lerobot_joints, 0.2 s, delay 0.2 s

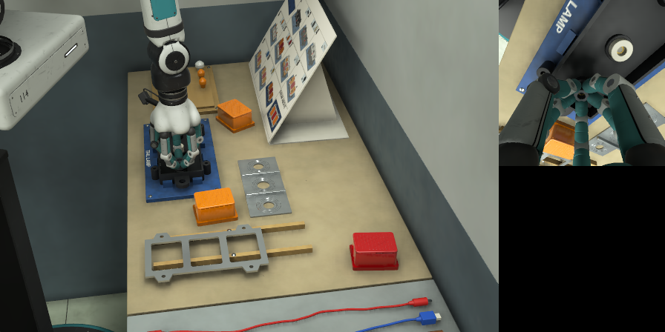R joints -38 45 131 -1 4 33, 332 215 47, 0 0 -100, 99 11 0, 14, tips 0 -15 146, 15 -5 145, 9 12 146, -9 12 145, -15 -5 146. Torso joints 858. Base. Camera 802 -985 901, -21 80 -57, 97 23 -3
{"j1.pos": -38.2, "j2.pos": 44.5, "j3.pos": 131.2, "j4.pos": -0.8, "j5.pos": 4.1, "j6.pos": 32.9, "grip.pos": 9, "thumb_x.pos": 0.0, "thumb_y.pos": -15.5, "thumb_z.pos": 145.6, "index_x.pos": 14.7, "index_y.pos": -5.0, "index_z.pos": 145.1, "middle_x.pos": 8.7, "middle_y.pos": 11.7, "middle_z.pos": 145.8, "ring_x.pos": -9.1, "ring_y.pos": 11.6, "ring_z.pos": 145.3, "little_x.pos": -14.9, "little_y.pos": -5.3, "little_z.pos": 145.8, "t1.pos": 857.8, "forward.pos": 0.0, "left.pos": 0.0, "turn_left.pos": 0.0}

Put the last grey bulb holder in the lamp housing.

{"j1.pos": -38.3, "j2.pos": 46.4, "j3.pos": 130.2, "j4.pos": -1.5, "j5.pos": 3.1, "j6.pos": 33.8, "grip.pos": 0, "thumb_x.pos": 0.0, "thumb_y.pos": -8.4, "thumb_z.pos": 141.9, "index_x.pos": 4.7, "index_y.pos": -3.6, "index_z.pos": 140.0, "middle_x.pos": 2.0, "middle_y.pos": 4.4, "middle_z.pos": 140.8, "ring_x.pos": -3.7, "ring_y.pos": 4.7, "ring_z.pos": 140.4, "little_x.pos": -4.0, "little_y.pos": -2.6, "little_z.pos": 139.8, "t1.pos": 857.8, "forward.pos": 0.0, "left.pos": 0.0, "turn_left.pos": 0.0}
